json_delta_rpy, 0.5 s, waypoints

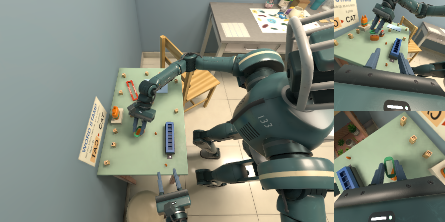R 557 8 77, 21 60 -77, 95 -33 1, 28. L 414 201 128, 24 -93 -28, -97 -25 1, 49. Base. Camera 429 281 744, 0 -50 -86, -100 -4 3

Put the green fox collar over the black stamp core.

{"right": {"position": {"x": -56.6, "y": -70.9, "z": -3.7}, "rotation": {"roll": 0.0, "pitch": 0.3, "yaw": 12.5}, "grip": 0.00}, "left": {"position": {"x": -0.2, "y": -0.3, "z": 0.2}, "rotation": {"roll": -0.5, "pitch": -0.5, "yaw": 0.0}}}
